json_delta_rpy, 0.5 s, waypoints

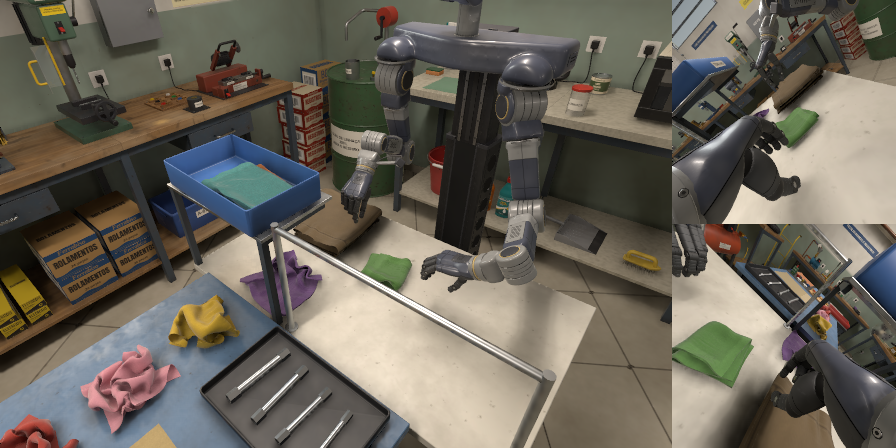R 392 -86 134, 13 4 -99, 95 27 14, 12, tips 15 28 125, 15 66 125, 6 43 74, -10 40 66, -21 39 60. L 421 238 94, 1 -31 -95, -3 95 -31, 50, tips 15 -14 124, 21 -79 125, 4 -79 125, -13 -80 122, -28 -82 109. Base. Camera 1137 610 845, -55 -59 -58, -71 70 -5

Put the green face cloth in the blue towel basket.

{"right": {"position": {"x": -0.2, "y": -0.3, "z": -0.4}, "rotation": {"roll": -0.1, "pitch": 0.0, "yaw": 0.0}, "thumb": {"thumb_x": 0.0, "thumb_y": -0.6, "thumb_z": -0.3}, "index": {"index_x": -0.1, "index_y": -0.3, "index_z": 0.0}, "middle": {"middle_x": -0.1, "middle_y": 0.0, "middle_z": -0.1}, "ring": {"ring_x": 0.0, "ring_y": -0.1, "ring_z": -0.1}, "little": {"little_x": 0.3, "little_y": 0.0, "little_z": 0.1}}, "left": {"position": {"x": -8.0, "y": -22.9, "z": -4.1}, "rotation": {"roll": 0.6, "pitch": -0.1, "yaw": 1.7}, "grip": 0.40, "thumb": {"thumb_x": 0.0, "thumb_y": -7.6, "thumb_z": -0.5}, "index": {"index_x": 0.0, "index_y": 5.0, "index_z": 0.0}, "middle": {"middle_x": 0.0, "middle_y": 4.0, "middle_z": 0.0}, "ring": {"ring_x": 0.0, "ring_y": 6.1, "ring_z": 0.0}, "little": {"little_x": 0.0, "little_y": 5.6, "little_z": 0.0}}}
